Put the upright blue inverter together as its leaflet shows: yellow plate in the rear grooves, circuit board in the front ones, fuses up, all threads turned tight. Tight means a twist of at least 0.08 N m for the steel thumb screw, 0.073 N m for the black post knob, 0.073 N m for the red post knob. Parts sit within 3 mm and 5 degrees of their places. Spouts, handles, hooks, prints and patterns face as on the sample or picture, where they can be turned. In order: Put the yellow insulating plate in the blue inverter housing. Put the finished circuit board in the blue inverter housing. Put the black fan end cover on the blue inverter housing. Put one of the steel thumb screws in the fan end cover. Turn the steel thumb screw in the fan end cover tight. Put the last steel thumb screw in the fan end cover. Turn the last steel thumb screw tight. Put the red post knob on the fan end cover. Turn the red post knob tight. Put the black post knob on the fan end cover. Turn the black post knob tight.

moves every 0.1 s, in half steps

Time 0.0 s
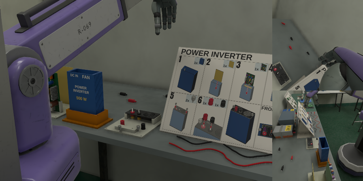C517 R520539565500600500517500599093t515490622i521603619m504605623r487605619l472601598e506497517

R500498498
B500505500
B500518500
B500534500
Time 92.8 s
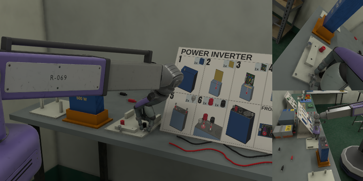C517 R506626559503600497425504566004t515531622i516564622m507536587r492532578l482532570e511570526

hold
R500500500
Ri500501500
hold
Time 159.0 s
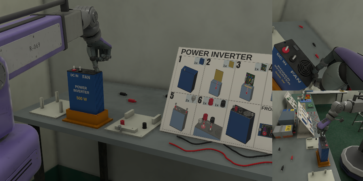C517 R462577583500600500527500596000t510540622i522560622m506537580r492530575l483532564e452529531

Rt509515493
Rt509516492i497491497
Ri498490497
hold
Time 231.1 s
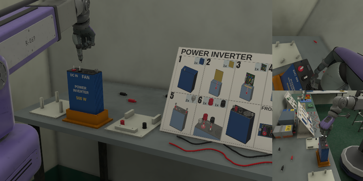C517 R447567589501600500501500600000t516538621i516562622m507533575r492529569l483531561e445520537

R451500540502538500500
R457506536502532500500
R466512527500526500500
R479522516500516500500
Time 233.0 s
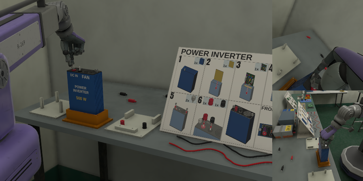C517 R437574598501600500527500596000t515538622i516562622m507533575r492529569l483531561e430526545

R504500498
hold
R502502500
R502502500
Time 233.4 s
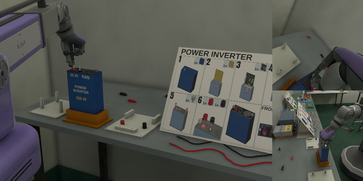C517 R437575598501600500527500596000t515538622i516562622m507533575r492529569l483531561e430527545

R502504498
R500504498
R502502498
R502500498
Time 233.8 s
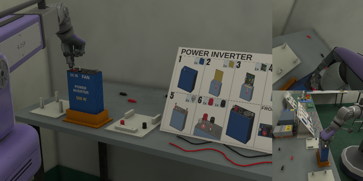C517 R437576598501600500527500596000t515538622i516562622m507533575r492529569l483531561e430528545

R502502498t501505499
R500504498
R502506498
R502506498
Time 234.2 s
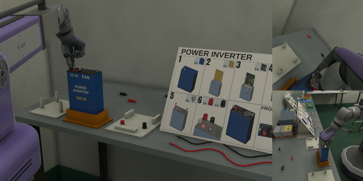C517 R437577598501600500527500596000t516538622i516562622m507533575r492529569l483531561e430529545

hold
R502496498
hold
R502498498
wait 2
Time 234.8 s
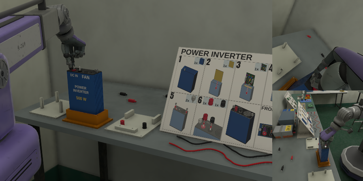C517 R437577598501600500527500596000t516538622i516562622m507533575r492529569l483531561e430529545

hold
Rt501506497i500493498
Rt502510496i501489498m500500498r500500497l501500499
Rm500499497r500500496l501500498
Rt502510496m500499496l501500498
Rt501511496r500500496l500500498
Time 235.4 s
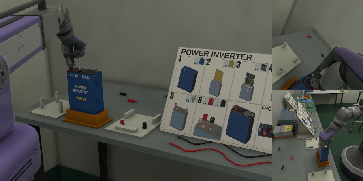C517 R437577598501600500527500596000t516538622i516561622m507532571r492529565l483531558e431529545

Rm500500498
hold
Rt501506498i501494499m500500502r500500503l500500502
Rt500496500i500504501m500500504r500500504l500500504
Rt499495500i501504501m500501505r500501505
Rt495497500i505503501m500501504r500501504l500500503
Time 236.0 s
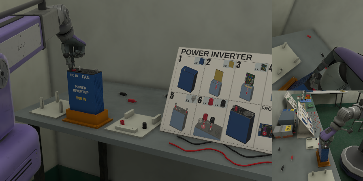C517 R437577598501600500527500596000t516535622i516564623m507533575r493529568l483531560e431529545

Rt491501500i508499500m500501504r500501503l500501503
Rt490504500i510496500r500500503
R502500498t491506500i506495499m500501502l500501502
Rt496508499i501493499m500501502r499500502
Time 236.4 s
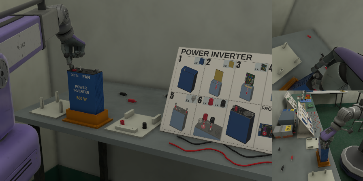C517 R437577598501600500527500596000t510537623i527561623m507534578r493530572l482532563e430529545

Rt502512497i496489497l500500502
Rt506514496i495487496m500500502r500501502
Rt507510497i496493498
hold
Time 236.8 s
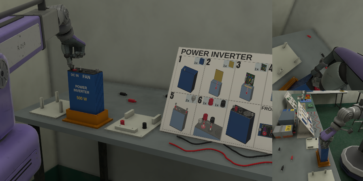C517 R437577598501600500527500596000t512540623i524554621m507536579r492531574l482531565e430529545

Rt506510496i497494498
R504498498i497494498
Rt505511495m500499502l500500501
Rt505511495i497493498
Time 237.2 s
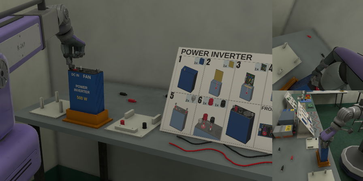C517 R437577598501600500527500596000t517542622i520553621m507535580r492531574l482531565e430529545

Rt504510495
Rr500500501
hold
Rt500495501i498509502
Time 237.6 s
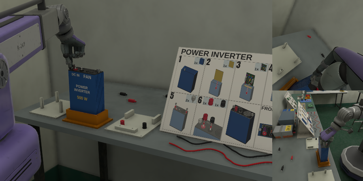C517 R437577598501600500527500596000t517542621i518553620m507535580r492531575l482531566e430529545

Rt500492500i497512502
Rt500492500i498512502
Rt496495500i502506501
Rt491499500i507500500
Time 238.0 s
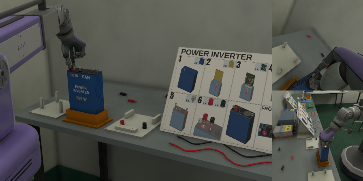C517 R437577598501600500527500596001t517534621i516565623m507534581r492531575l482531566e431529545

Rt488503500i510496500
Rt490505500i509495499
Rt494507500i503494499
Rt500510499i497491498
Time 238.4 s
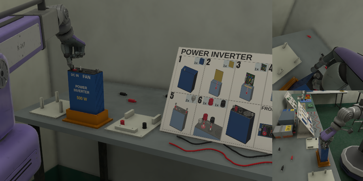C517 R437577598501600500527500596000t509537622i527560622m507535581r492531575l482531566e430529545

Rt505514497i495487497
Rt507511497i496491497
Rm500499500
Rt506511496
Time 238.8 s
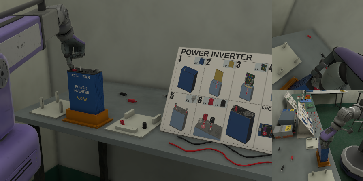C517 R437577598501600500527500596000t512538623i523554621m507536581r492531575l482531566e430529545

Rt506512495i497494498
Rt507512495
Rt507513494i497493497
Ri497493497
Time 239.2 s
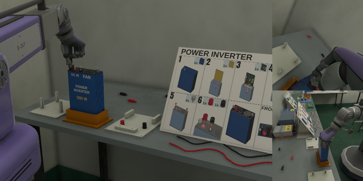C517 R437577598501600500527500596000t518542622i520554621m507535581r492531575l482531566e430529545

hold
Rt502510495
Rt499496501i498507502
Rt499493501i498510502
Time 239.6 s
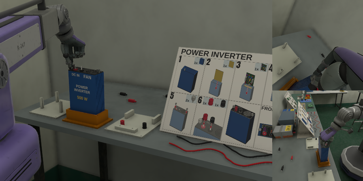C517 R437577598501600500527500596000t518542621i517554620m507535581r492531575l482531566e430529545

Rt499491501i498511502
Rt497494500i500507501
Rt493498500i505502501
Rt490502500i510498500
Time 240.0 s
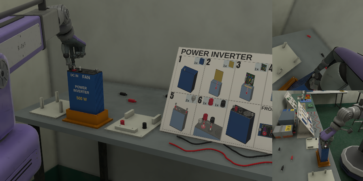C517 R437577598501600500527500596001t515534622i517565623m507535582r492531575l482531566e431529545

Rt489505500i511495500
Rt493506500i506494499
Rt498509498i500492498
Rt503512497i495488497
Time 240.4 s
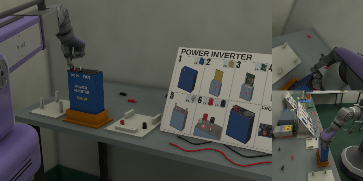C517 R437577598501600500527500596000t510538623i527558622m507536582r492531575l482531566e430529545

Rt506515496i495488496
Rt507510497i497494498
Ri497494498
Rt507511496i497494498
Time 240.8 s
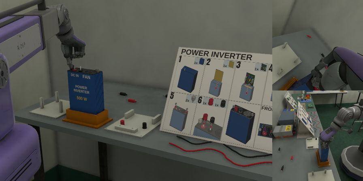C517 R437577598501600500527500596000t513540623i523555621m507536582r492531575l482531566e430529545

Rt506511495i496493497
Rt506512495i497492497
Rt504511494i497492497
hold
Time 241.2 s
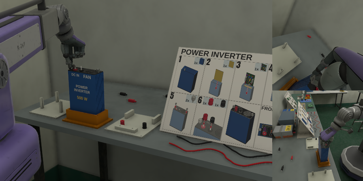C517 R437577598501600500527500596000t519543621i519554621m507535581r492531575l482531566e430529545

hold
hold
Rt498494501i498509502
Rt499491501i498512502
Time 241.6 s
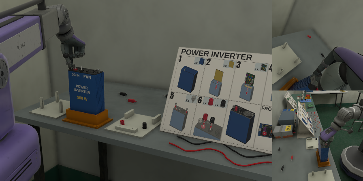C517 R437577598501600500527500596000t518542621i517555621m507535581r492531575l482531566e430529545

Rt498492501
Rt495495501i503504501
Rt491500500i508499500
Rt488504500i510496500
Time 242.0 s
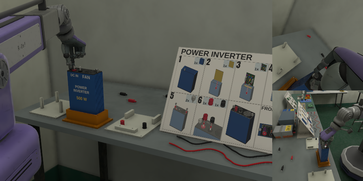C517 R437577598501600500527500596001t513534622i520564623m507535581r492531575l482531566e431529545

Rt491506500i508495500
Rt495508499i502494499
Rt502511497i497490497
Rt506514496i495487496
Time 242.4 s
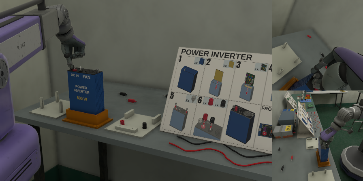C517 R437577598501600500527500596000t510538623i525556622m507536582r492531575l482531566e430529545

Rt507511497i496492497
Ri497494498
Rt506511496
Rt506511495i497494498
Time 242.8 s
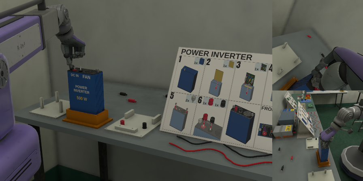C517 R437577598501600500527500596000t513539623i523555621m507536582r492531575l482531566e430529545

Rt506512495i497492498
Rt506512494i497491497
Rt506513494
Ri498491497
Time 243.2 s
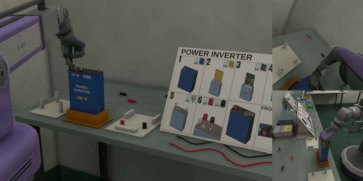C517 R437577598501600500527500596000t518542621i519553620m507535581r492531575l482531566e430529545

Ri499494498
Rt498495501i498508502
Rt499492501i499511502
Rt499491501i498511502
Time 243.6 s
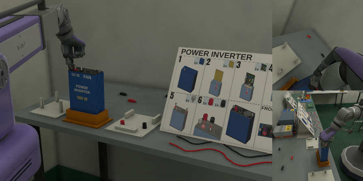C517 R437577598501600500527500596000t518539621i516560622m507535581r492531575l482531566e430529545

Rt497494500i501506501
Rt492499500i506501501
Rt488503500i510497500
Rt489505500i510495499
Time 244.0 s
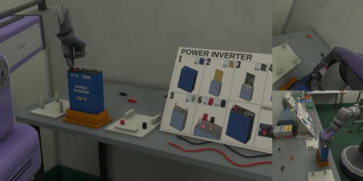C517 R437577598501600500527500596000t512534622i522564623m507535582r492531575l482531566e431529545

Rt494507500i505494499
Rt499510498i498491498
Rt504513497i495488497
Rt506515496i495488496
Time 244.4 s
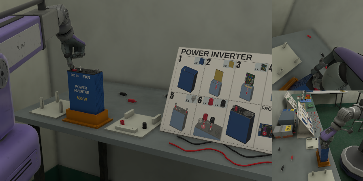C517 R437577598501600500527500596000t510539623i524555621m507536582r492531575l482531566e430529545

Rt507511497i497494498
Rt507511496
Ri497494498
Rt507512495
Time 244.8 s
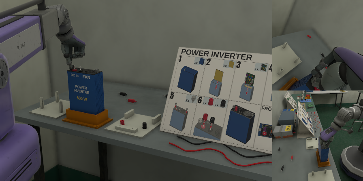C517 R437577598501600500527500596000t513539623i522556621m507536581r492531575l482531566e430529545

Rt506512494i497491497
Rt506513494i497491497
hold
hold
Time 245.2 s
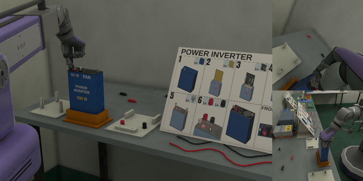C517 R437577598501600500527500596000t518540622i518556621m507535581r492531575l482531566e430529545

Rt503512494
Rt498493501i498509502
Rt498490501i498512502
Rt496491502
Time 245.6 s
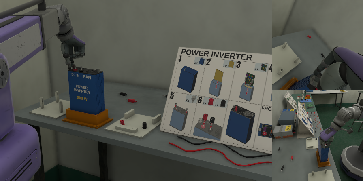C517 R437577598501600500527500596000t519538621i516561622m507535582r492531575l482531566e430529545

Rt493496501i504504501
Rt489501500i508499500
Rt488504500i510495500
Rt492506500i507494499
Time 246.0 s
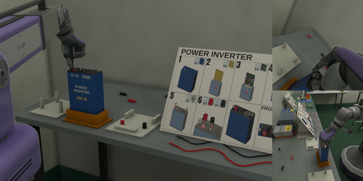C517 R437577598501600500527500596000t511535622i524563623m507535582r492531575l482531566e430529545

Rt497508499i501493499
Rt502512497i496489497
Rt506515495i495487496
Rt507511497i497493498
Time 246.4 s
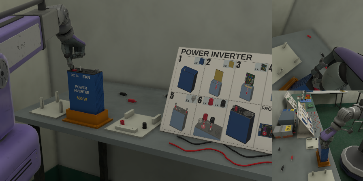C517 R437577598501600500527500596000t511539623i524554621m507536582r492531575l482531566e430529545

Ri497494498
Rt506511496
Rt507512495i497494498
Rt507513494i497493497
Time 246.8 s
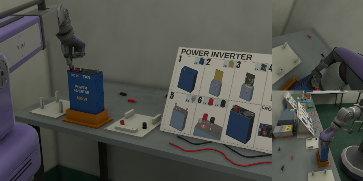C517 R437577598501600500527500596000t513538623i522555621m507536581r492531575l482531566e430529545

Ri497492497
Rt506514494
Ri499489497
hold
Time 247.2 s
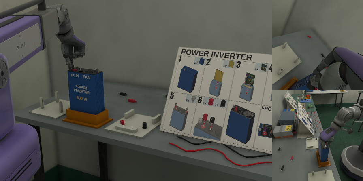C517 R437577598501600500527500596000t518540622i518558622m507535582r492531575l482531566e430529545

Rt499498500i498503501
Rt499494500i498507501
Ri498508501
Rt495495500i502504501
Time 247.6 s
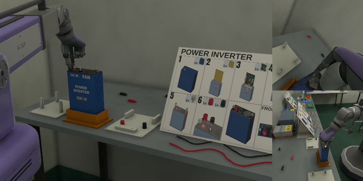C517 R437577598501600500527500596000t518536622i515564622m507535582r492531575l482531566e431529545

Rt490499500i507500501
Rt488503500i511497500
Rt489505500i509495500
Rt495507499i504494498
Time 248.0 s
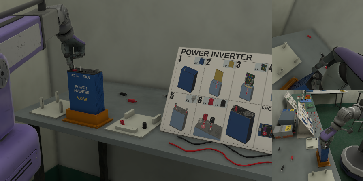C517 R437577598501600500527500596000t510536623i526562623m507535582r492531575l482531566e430529545

Rt500511498i497490498
Rt505514496i495487496
Rt508511497i496491497
Ri497494498
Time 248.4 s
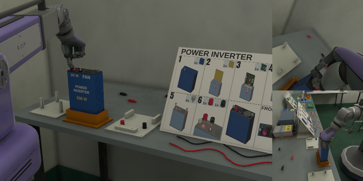C517 R437577598501600500527500596000t511539623i524554621m507536582r492531575l482531566e430529545

Rt506511496
Rt506511496i497493498
Rt506512495i497492498
Rt506512494i497492497
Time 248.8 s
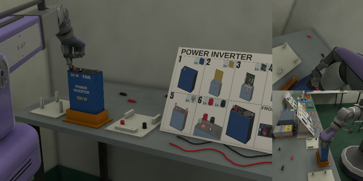C517 R437577598501600500527500596000t514539623i522556621m507536581r492531575l482531566e430529545

Rt506513494i497492497
hold
hold
Rt498495501i498507501
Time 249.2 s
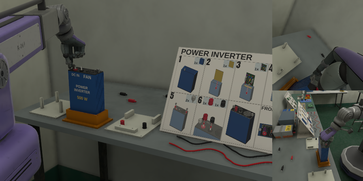C517 R437577598501600500527500596000t519543621i518554621m507535581r492531575l482531566e430529545

Rt498492501i498509502
Rt498491501i497510502
Rt497494500i500506501
Rt493498500i505501501
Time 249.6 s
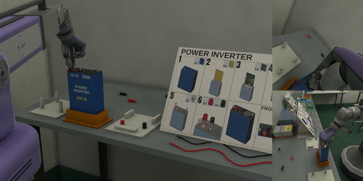C517 R437577598501600500527500596000t517534622i516565623m507535582r492531575l482531566e431529545

Rt489502500i509498500
Rt488505500i510495500
Rt493506500i506494499
Rt498509498i500492498
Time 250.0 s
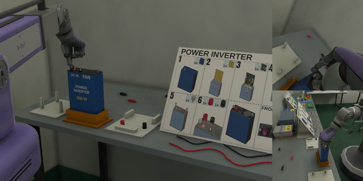C517 R437577598501600500527500596000t509537623i527560622m507535582r492531575l482531566e430529545

Rt504513497i496489497
Rt506515496i495488496
Rt507511497i497494498
Ri497494498
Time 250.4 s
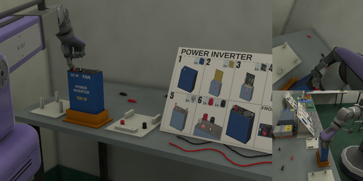C517 R437577598501600500527500596000t512539623i523555621m507536582r492531575l482531566e430529545

R504498498t506511496i497494498
Rt506512495i497493498
Rt506512494i497492497
Ri497491497
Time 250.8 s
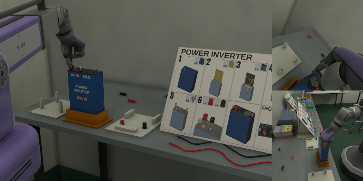C517 R436577598501600500527500596000t516540622i521556621m507536581r492531575l482531566e430529545

Rt504512494
hold
Rt502510496
Rt499494501i498509502
